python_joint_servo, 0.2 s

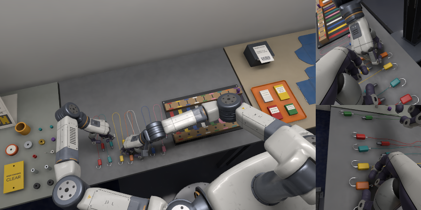R joints 62 -7 -94 76 55 -45 45, 408 275 817, -29 18 -94, 63 78 -4, 12, tips 17 28 106, 17 66 108, 6 43 74, -10 40 66, -21 39 60. L joints 74 54 -84 66 119 -98 -87, 491 368 906, -30 11 -95, 25 97 3, 10, tips 17 -29 106, 17 -65 108, 7 -43 74, -10 -40 66, -21 -39 59. Torso joints 706. Base. Camera 87 291 1936, 41 -19 -89, -41 -91 0
right.servo_j([1.077, -0.120, -1.634, 1.319, 0.960, -0.782, 0.780])
right.gripper.move(0.012)
right.move_thumb(0.017, 0.028, 0.106)
right.move_index(0.017, 0.066, 0.108)
right.move_middle(0.006, 0.043, 0.074)
right.move_ring(-0.010, 0.040, 0.066)
right.move_little(-0.021, 0.039, 0.060)
left.servo_j([1.284, 0.949, -1.458, 1.155, 2.073, -1.708, -1.520])
left.gripper.move(0.010)
left.move_thumb(0.017, -0.029, 0.106)
left.move_index(0.017, -0.065, 0.108)
left.move_middle(0.007, -0.043, 0.074)
left.move_ring(-0.010, -0.040, 0.066)
left.move_little(-0.021, -0.039, 0.059)
torso.move(0.706)
base.move(0.000, 0.000, 0.000)

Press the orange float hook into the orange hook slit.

right.servo_j([1.024, -0.129, -1.607, 1.298, 0.890, -0.801, 0.806])
left.move_thumb(0.017, -0.030, 0.106)
left.move_index(0.017, -0.064, 0.108)
left.move_little(-0.022, -0.039, 0.060)
